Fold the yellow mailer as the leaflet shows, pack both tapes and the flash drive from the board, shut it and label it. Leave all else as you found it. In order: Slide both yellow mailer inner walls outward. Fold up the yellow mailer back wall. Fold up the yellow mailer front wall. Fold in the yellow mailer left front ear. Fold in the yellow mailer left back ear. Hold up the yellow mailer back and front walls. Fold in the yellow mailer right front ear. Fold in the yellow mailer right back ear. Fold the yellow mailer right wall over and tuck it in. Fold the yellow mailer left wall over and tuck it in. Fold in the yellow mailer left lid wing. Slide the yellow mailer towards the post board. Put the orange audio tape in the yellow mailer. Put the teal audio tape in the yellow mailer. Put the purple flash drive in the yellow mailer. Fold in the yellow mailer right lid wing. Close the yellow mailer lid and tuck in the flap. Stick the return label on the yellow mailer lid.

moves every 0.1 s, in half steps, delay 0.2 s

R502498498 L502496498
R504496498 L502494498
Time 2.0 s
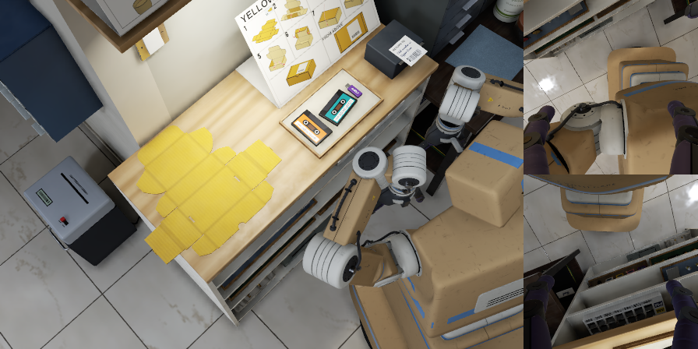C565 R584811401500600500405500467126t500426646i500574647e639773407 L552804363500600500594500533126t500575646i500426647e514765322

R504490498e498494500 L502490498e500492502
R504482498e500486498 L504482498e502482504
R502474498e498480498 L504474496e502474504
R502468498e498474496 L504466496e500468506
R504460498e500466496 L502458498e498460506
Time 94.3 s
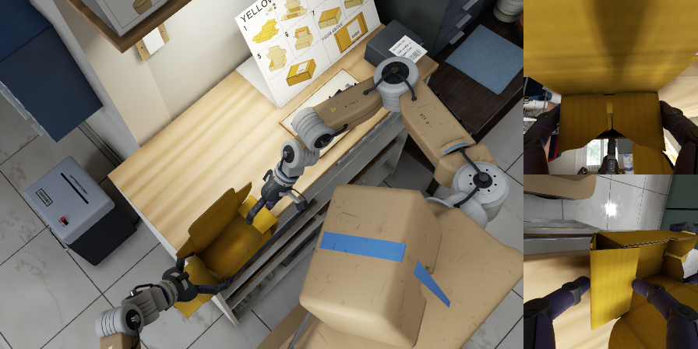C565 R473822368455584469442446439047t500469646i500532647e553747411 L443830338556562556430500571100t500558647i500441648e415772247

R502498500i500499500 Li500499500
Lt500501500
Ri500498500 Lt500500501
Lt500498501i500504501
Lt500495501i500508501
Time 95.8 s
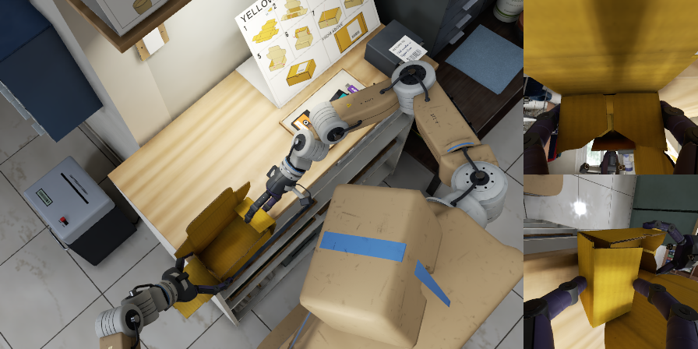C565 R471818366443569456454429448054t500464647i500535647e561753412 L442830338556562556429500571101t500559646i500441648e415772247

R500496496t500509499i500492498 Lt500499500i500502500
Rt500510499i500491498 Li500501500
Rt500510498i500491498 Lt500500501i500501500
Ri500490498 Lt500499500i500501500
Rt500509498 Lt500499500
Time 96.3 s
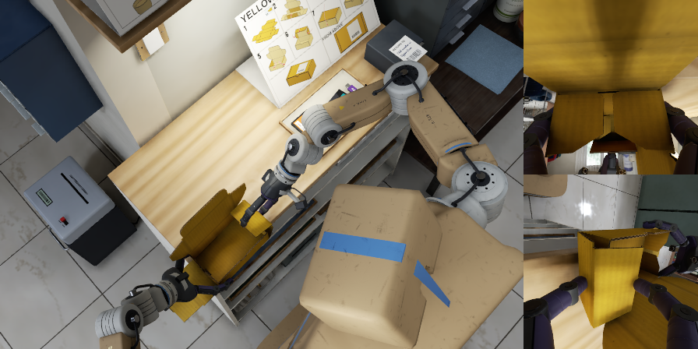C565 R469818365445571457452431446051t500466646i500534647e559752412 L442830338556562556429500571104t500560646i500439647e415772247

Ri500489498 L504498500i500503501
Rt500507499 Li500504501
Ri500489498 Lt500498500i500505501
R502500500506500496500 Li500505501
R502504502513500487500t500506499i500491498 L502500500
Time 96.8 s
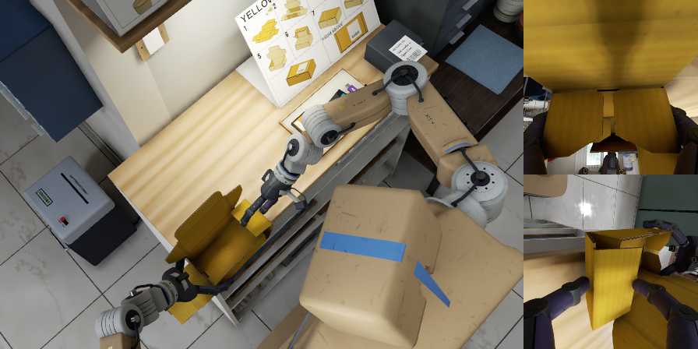C565 R469818365445571457452431446047t500469646i500533647e559752412 L443830338556562556429500571105t500560646i500439647e415772247

R502506502521502480500t500511498i500485496 L504500502i500503501
R502506502522502478500t500517496i500476493 L506502504
R504504502515502485500t500518495i500475492 L513500509500498500500i500502501
Ri500476493 L519500515
Rt500514496i500480494 L526498522
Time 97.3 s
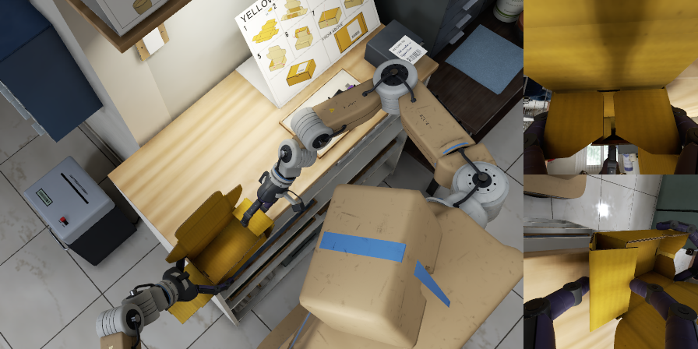C565 R470820365454583468444445438042t500471646i500529646e550747409 L443831339556562556429500571104t500560646i500439647e415773248

R502498500502500498500t500513497i500483496 L530496526i500504501
Rt500512497i500485496 L528496526t500497501i500505501
Ri500485496 L526496522
Ri500483495 L519496515
Rt500517496i500481494 Li500503501
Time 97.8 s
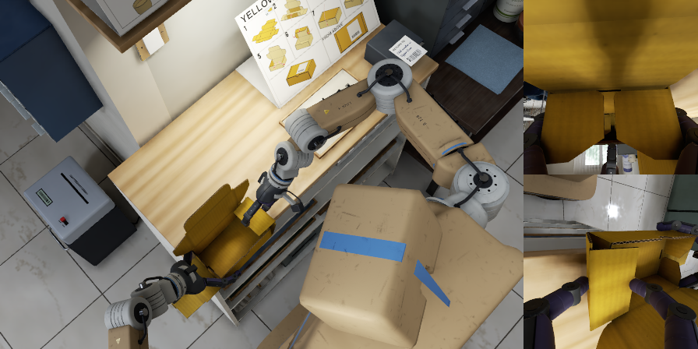C565 R470820366457585470442448437046t500468646i500530647e549746409 L448831344555561556429500570104t500560646i500440647e416775251

Rt500518496i500479494 Li500502501
Rt500519496i500478493 L508498505t500498501i500501501
Rt500518496i500480494
R500496496491500511500t500515497i500483495
R502492498481500519500t500512498i500487497e543526515 Lt500496501i500506501
R502488500476498526500t500505500i500494499e558530518 Lt500494500i500508501
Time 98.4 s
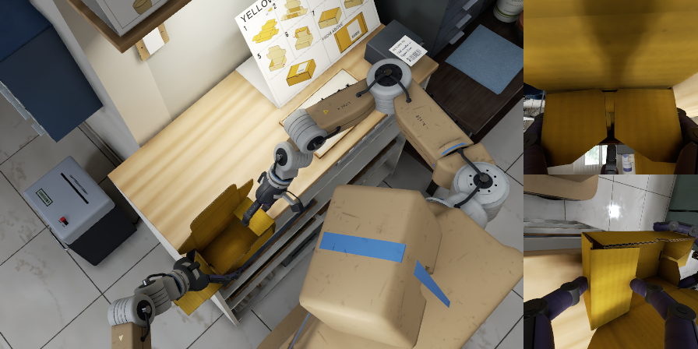C565 R470820366457585470442449437047t500467646i500530647e550746409 L449830345555561557429500570105t500561646i500439647e416775252

R502486498476498526500t500501500i500499500 Li500508501
R502490498483498519500t500502500 L508498503i500506501
Rt500504499i500494498 Lt500497501i500503501
Rt500509499i500487497 Lt500498501i500501501
Rt500515497i500479494 Lt500499501i500500501
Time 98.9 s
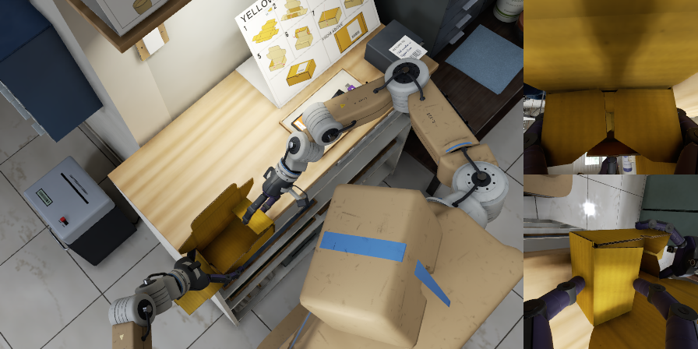C565 R471818367445572458452431446056t500462646i500535648e560751413 L449831345555561556429500570102t500559646i500441647e416775252

R500498496t500522495i500470491 Li500499500
R495500492506500494500t500526494i500465488 Li500501500
R491502489517502483500t500527494i500464487 Lt500497501i500505501
R489504485526502474500t500525494i500466487 Lt500496500i500507501
R487508485532502468500t500525494 Li500506501
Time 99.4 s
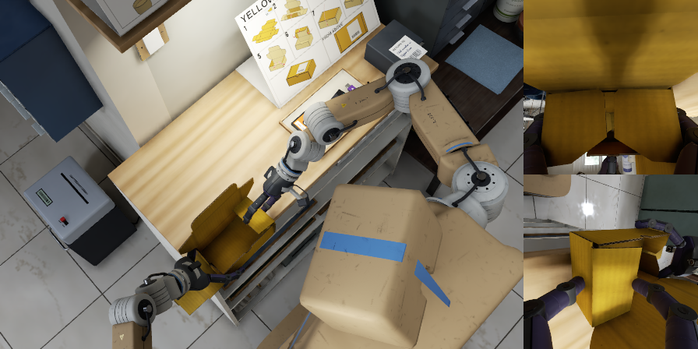C565 R471818366448575460449435444051t500463646i500531648e556749412 L449830345555561556429500570105t500561646i500438647e416775252

R489510485532502468500i500470487 Lt500496501i500504501
R491510489528504472500 Lt500497501i500502501
R493514490524504476500 Lt500498501i500501501
R495516492522504478500t500523495i500472488 Lt500499500i500500501
R498512494515502487500
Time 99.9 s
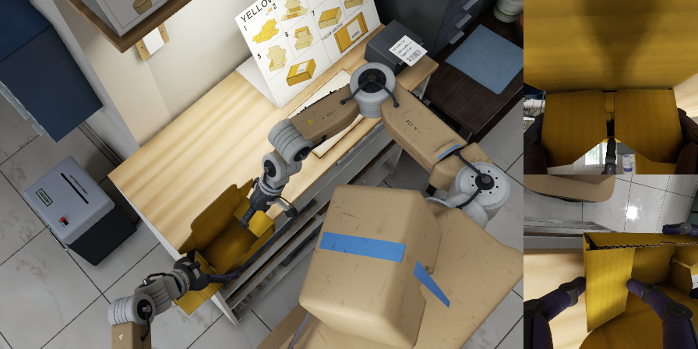C565 R469822365471594484435468431042t500467645i500525646e533739400 L449830345556561556429500570103t500560646i500440647e416775252

Lt500497501i500503501
Rt500518496i500476490 Lt500495501i500507501
Rt500517496i500478490 Lt500493501i500510501
R498502496498502502500t500518496i500477490
R498504496504502498500t500520495i500474489 Li500507501
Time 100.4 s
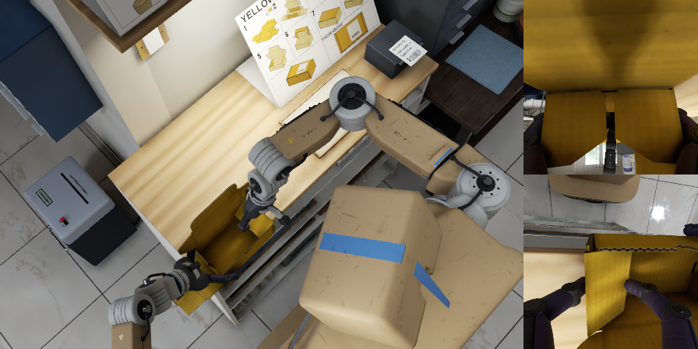C565 R469824365480598494432481429037t500470644i500523646e528738394 L449830345556561556429500570104t500560646i500440647e416775252

R500506496509502491500 Lt500496501i500503501
R500510496511502489500i500474488 Lt500497501i500501501
R502514498511502489500 Lt500498501i500500501
R502512500508502493500 Lt500499501
R504508500504502498500 Li500500501
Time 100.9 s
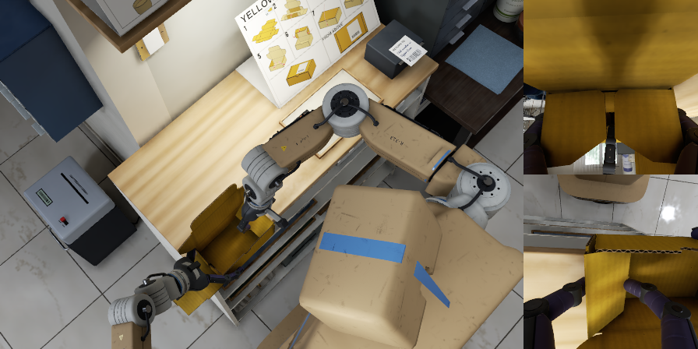C565 R470825365487599501431491429034t500472644i500522646e522737388 L449831345556561556429500570103t500560646i500440647e416775252

R504506500 Li500502501
Lt500495501i500505501
Lt500493501i500511502
R502510498504502496500
R502514498508502493500 Li500508502
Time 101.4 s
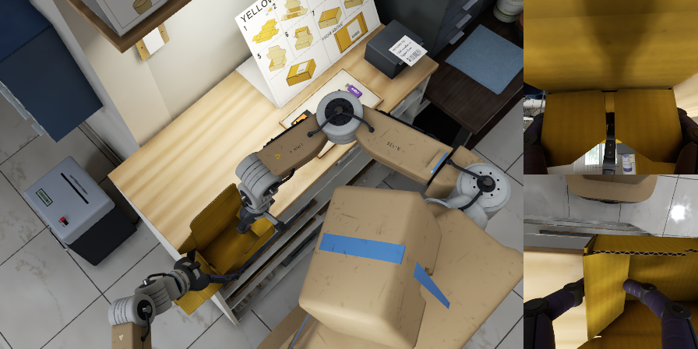C565 R470826365489599504430495429033t500472644i500522645e521737387 L449831345556561556429500570104t500560646i500439647e416775252

R502516498508500493500 Lt500494501i500507501
R504520500506500494500 Li500506501
R504520502504502496500 Lt500495501
Lt500496501i500503501
Lt500497501i500501501
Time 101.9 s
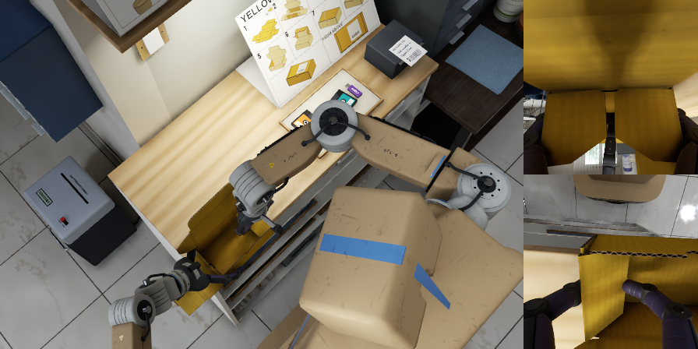C565 R469826365494599509429502429033t500471644i500521643e518737381 L449831345556561556429500570102t500560646i500441647e416775252

R506516502 Lt500498500i500500501
Rt500517495i500478493 Lt500499500i500499500
R510508505496500506500t500515496i500481495 Lt500498500i500502500
R515500511489498519500t500512497i500484496e538500557 Lt500496501i500506501
R521492516473498536500t500505499i500493498 Lt500495501
R526482520452496552500t500499500i500499499 Lt500496501i500504501
R532472524442496559500t500496501i500500498 Li500502501
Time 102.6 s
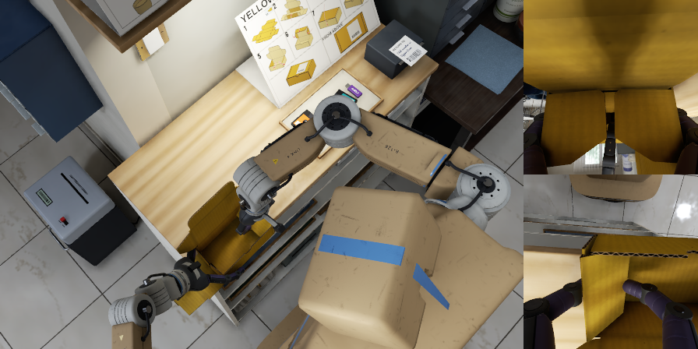C565 R470826366485599503431492428033t500472644i500522645e527737393 L449831345556561556429500570103t500560646i500440647e417775253

R536466531444496558500t500498502i500500501 Lt500498501
R541468537446496556500t500508499i500488498 Lt500497501i500505501
R541474539450494554500t500518496i500477494 Lt500496500i500507501
R537480537452496552500t500525492i500466487e625554503 Li500508501
R528484530455496548500 Lt500496500
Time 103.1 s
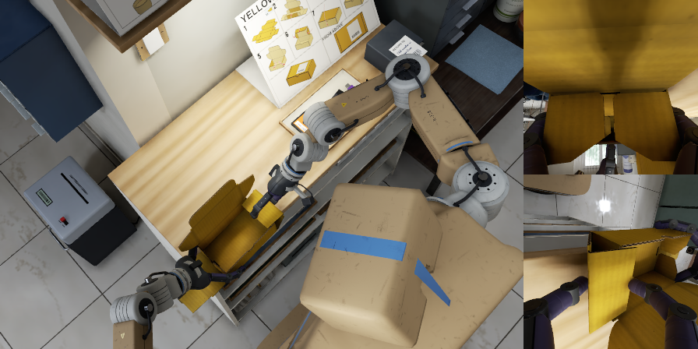C565 R477819372443572460452432445042t500469646i500527646e572753414 L450831345555561556429500570103t500559647i500439647e417775252

R517488519470498532500t500521493i500468486 Li500507501
R511496509487500515500t500513496i500480491 Li500504501
Rt500506500i500493500 Li500502500
R502498498500500502500t500502502i500500503 Lt500499500i500500499
Rt500498502i500503503 Li500500499
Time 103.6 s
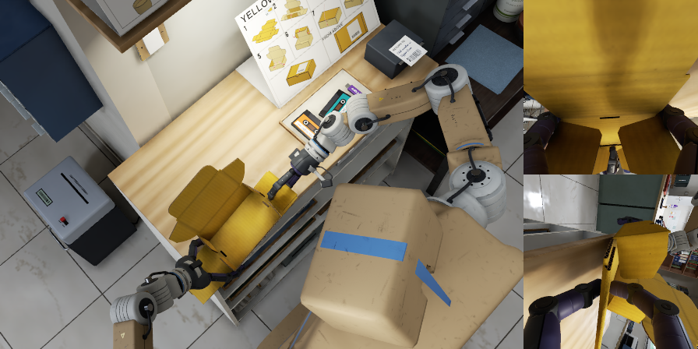C565 R482816377428542444475410465001t500487641i500505640e583759413 L450831346555562556429500570099t500558646i500442648e417775253

Rt500499502 Li500499500
Ri500502501 Lt500499500
Rt500500501i500501501
Ri500501501 Lt500500501
Rt500499500i500501501
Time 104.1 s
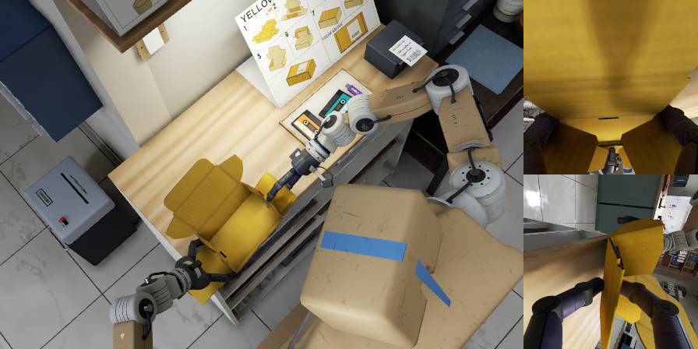C565 R482816377428541444475410465008t500485645i500510645e584760413 L450831345555562556429500570101t500558646i500440647e417775252

Ri500501501 Li500500499
Rt500499501i500501501
Ri500501500 Lt500499500
Ri500501500
Li500500501
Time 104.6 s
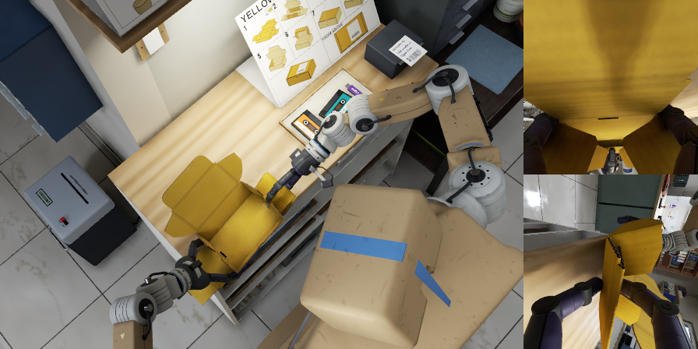C565 R482816377428541444475410465013t500483646i500512646e584760413 L450831345555561556429500570103t500559647i500440646e417775252

hold
hold
R504502502517502483500
R508506503533502465500t500500499 Lt500498500i500502500
R511510507543504457500t500499500i500501500 Lt500497500i500504501
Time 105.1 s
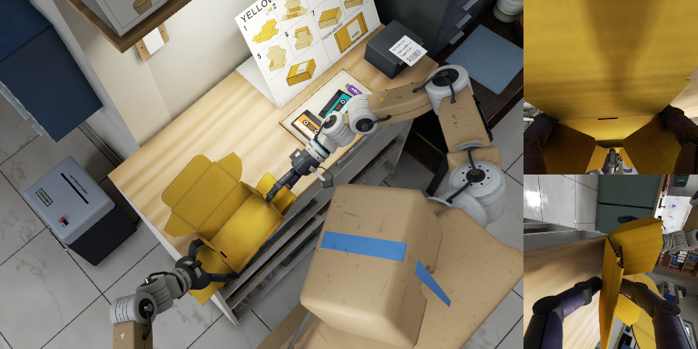C565 R482816377429542444474410465014t500482646i500513646e583758413 L450831345555561556429500570103t500559647i500439647e417775252

R513516509543504455500 Li500505501
R513518511535504463500t500497500i500503500 Li500503500
R513518511528502472500t500499500i500501500 Lt500499500i500501500
R511516509520502478500t500493500i500508500 Lt500501500i500499500
R506510506515502483500t500493500i500509500 Lt500500499i500499500
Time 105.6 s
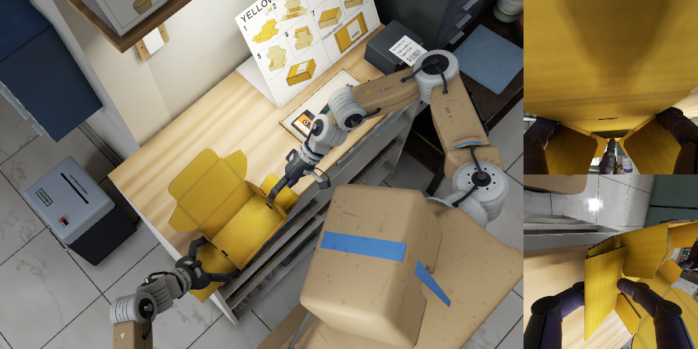C565 R485821380448579467447440441020t500480646i500516647e571747415 L450831345555561556429500570098t500557646i500442647e417775253

R504506502511502487500t500480499i500522499
R502502498508500493500t500469498i500531499 Lt500499500
R502500498506500496500t500466496i500534498
R502498498t500480498i500521499 Lt500500501
Rt500500501i500505500
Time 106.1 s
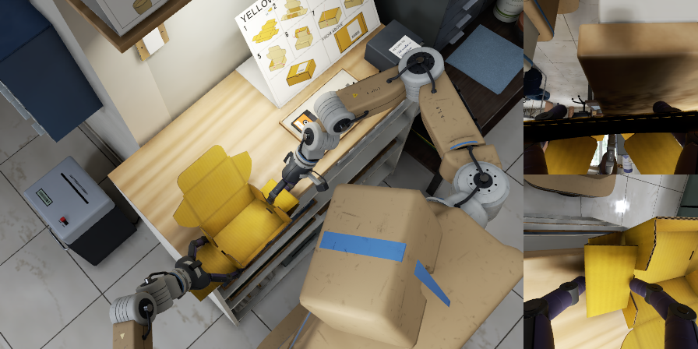C565 R486824382457587476440453435070t500454646i500540647e565745415 L450831345555561556429500570100t500557646i500440647e417775252

Rt500509502i500496501
Rt500509502 Li500499500
hold
Ri500498500
Lt500502500
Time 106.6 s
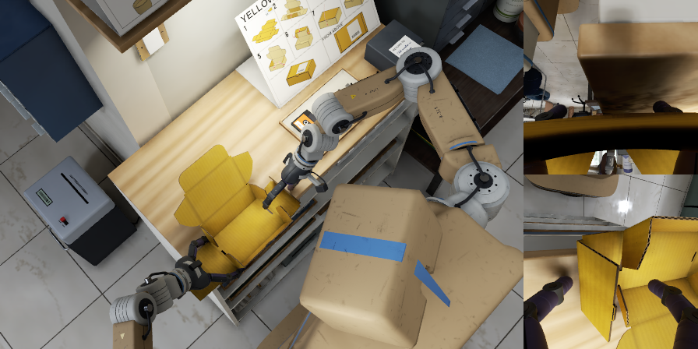C565 R486824382458588477440454435084t500449646i500551647e565745415 L450831345555561556429500570101t500558646i500440647e417775252

Lt500503500
L502500496498500502500t500505500i500498500
L502502494t500509500i500492500
L500502494498500502500t500513500i500488500
Lt500509500i500489499
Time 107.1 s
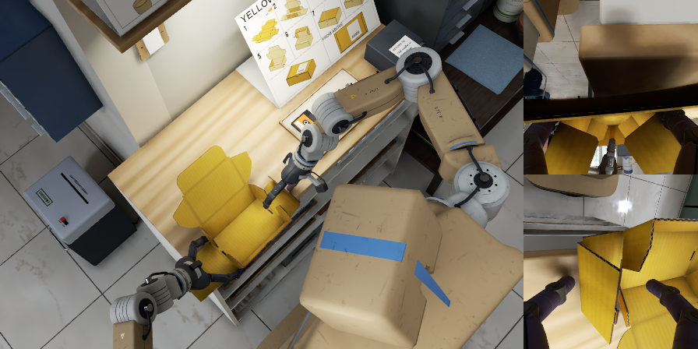C565 R486824382458588477440454435083t500450646i500549646e565745415 L450831345555562556429500570109t500563647i500437647e416775252

L502496500
L506494504t500503500
L513492511i500499500
L517490515502500498500
L515492511
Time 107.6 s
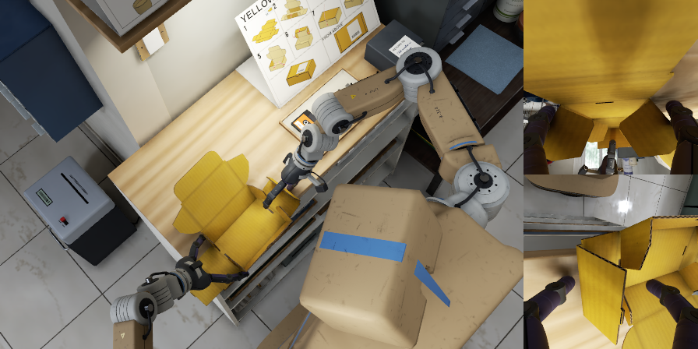C565 R486824381458588477440454435083t500450646i500549646e565745415 L450831346555563555429500570126t500575646i500426646e417775253

hold
hold
Lt500496499i500504500
Lt500487499i500513500
Li500507501
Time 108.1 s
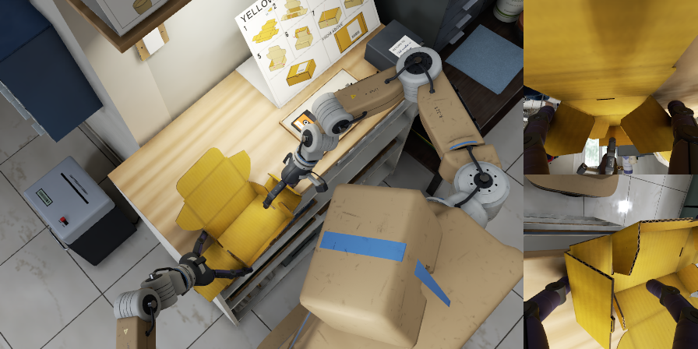C565 R486824382458588477440454435083t500450646i500549646e565745415 L452830347555562556429500570126t500574646i500426646e417776254

Lt500496503i500509504
Lt500491505i500521506
Lt500483506i500538506
Lt500480504i500534504
Lt500480501i500529500
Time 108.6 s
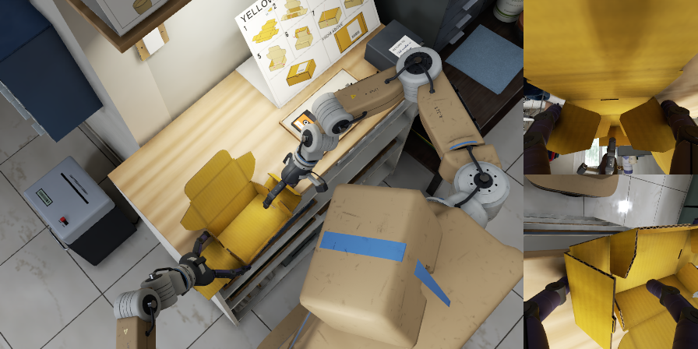C565 R486824382458588477440454435083t500450646i500549646e565745415 L452830347555562556429500570106t500564649i500440650e417776254

L500500500500500500500t500481501
Lt500481500i500526499
Lt500479500i500529498
Lt500478499i500532497
Rt500501500
